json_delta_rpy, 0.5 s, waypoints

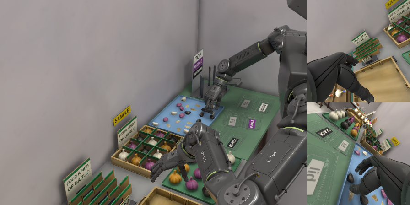R 355 -482 45, 3 4 -100, 53 84 5, 34, tips 13 16 105, 20 62 106, 5 63 105, -8 34 55, -18 33 50. L 437 180 198, 0 0 -100, -100 0 0, 81, tips 13 10 103, 18 -89 104, 3 -90 105, -11 -90 102, -24 -88 86. Base. Camera 264 1099 1033, 20 -83 -52, -98 -22 -3

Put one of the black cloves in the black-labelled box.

{"right": {"position": {"x": 3.1, "y": 13.5, "z": -28.4}, "grip": 0.22, "thumb": {"thumb_x": 0.1, "thumb_y": 8.3, "thumb_z": -0.3}, "index": {"index_x": 0.0, "index_y": -9.2, "index_z": -0.1}, "middle": {"middle_x": 0.0, "middle_y": -8.4, "middle_z": -0.2}, "ring": {"ring_x": 0.0, "ring_y": 0.0, "ring_z": 0.8}, "little": {"little_x": 0.0, "little_y": -1.0, "little_z": 0.0}}, "left": {"position": {"x": 0.0, "y": -0.2, "z": 0.0}, "rotation": {"roll": 0.0, "pitch": -0.1, "yaw": 0.0}}}
